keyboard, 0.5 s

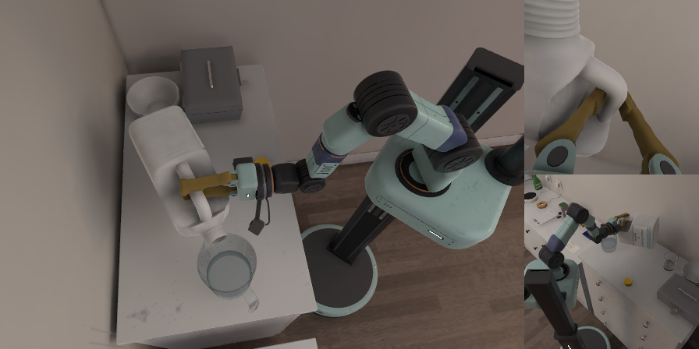R -109 556 276, -99 1 -15, 2 -99 -16, 16. Camera 832, 4 87 49, 100 -4 0

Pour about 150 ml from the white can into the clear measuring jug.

> s1 j1 x16
